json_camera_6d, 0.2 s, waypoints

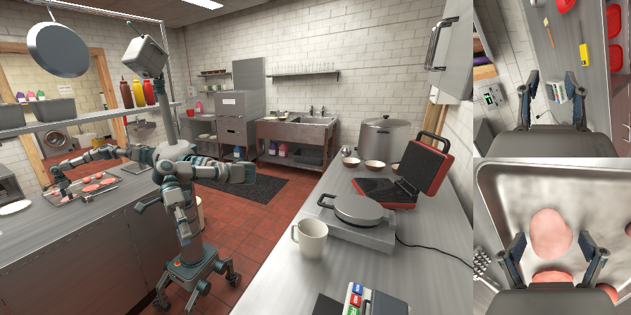R -1170 279 1472, 7 93 36, -87 -12 49, 88. L -136 214 568, 43 77 -48, -22 60 77, 46. Base. Camera 716, -7 -93 -35
{"right": {"position": [-1.170, 0.279, 1.472], "rotation": [-0.496, 0.343, -0.797, -0.865, -0.120, 0.487], "gripper": 0.088}, "left": {"position": [-0.136, 0.214, 0.568], "rotation": [-0.877, 0.221, -0.427, -0.221, 0.603, 0.766], "gripper": 0.046}, "base": [0.000, 0.000, 0.000]}

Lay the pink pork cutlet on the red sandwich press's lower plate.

{"right": {"position": [-1.170, 0.280, 1.471], "rotation": [-0.497, 0.340, -0.799, -0.865, -0.112, 0.490], "gripper": 0.071}, "left": {"position": [-0.136, 0.215, 0.567], "rotation": [-0.877, 0.220, -0.427, -0.221, 0.603, 0.766], "gripper": 0.046}, "base": [0.000, 0.000, 0.000]}
